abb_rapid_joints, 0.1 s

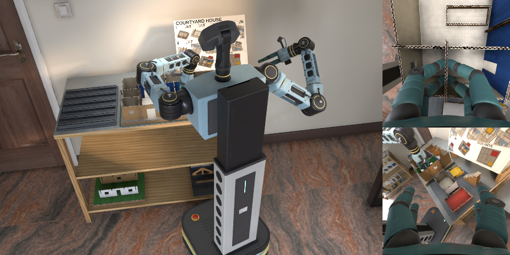R joints -44 37 82 127 -58 94 -115, 283 -396 270, 57 62 -54, 55 -78 -32, 112, tips 19 -66 131, 19 66 131, -19 66 131, -19 -66 131. L joints 92 6 -100 81 -92 93 56, 460 2 103, 4 23 -97, 94 -33 -4, 0, tips 18 7 130, 19 -6 130, -19 -6 130, -19 7 130. Torso joints 673. Base. Camera -1097 674 1307, 69 -31 -65, -44 -89 -4
T_ROB_R: MoveAbsJ [-44.2,36.7,81.9,127.4,-58.0,93.7,-115.2], vmax, fine, tool0;
T_ROB_R: g_MoveTo 111.7;
T_ROB_R: Set_thumb [18.6,-65.9,131.2];
T_ROB_R: Set_index [18.6,65.7,131.2];
T_ROB_R: Set_middle [-18.6,65.7,131.2];
T_ROB_R: Set_ring [-18.6,-65.7,131.2];
T_ROB_L: MoveAbsJ [92.0,5.8,-99.9,81.4,-92.0,93.1,56.1], vmax, fine, tool0;
T_ROB_L: g_MoveTo 0.0;
T_ROB_L: Set_thumb [18.4,7.0,129.5];
T_ROB_L: Set_index [18.6,-6.3,130.4];
T_ROB_L: Set_middle [-18.6,-6.1,130.3];
T_ROB_L: Set_ring [-18.6,7.0,130.2];
Set_torso [672.8];
Set_base [0.0,0.0,0.0];

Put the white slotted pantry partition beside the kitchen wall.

T_ROB_R: MoveAbsJ [-44.2,36.7,81.9,127.4,-57.9,93.8,-115.2], vmax, fine, tool0;
T_ROB_L: MoveAbsJ [91.3,5.6,-100.5,81.3,-92.5,92.5,56.1], vmax, fine, tool0;
T_ROB_L: Set_thumb [18.0,-14.3,116.5];
T_ROB_L: Set_index [18.6,30.5,100.5];
T_ROB_L: Set_middle [-18.6,30.7,99.5];
T_ROB_L: Set_ring [-18.6,-29.2,103.1];
Set_base [0.1,-0.2,0.0];
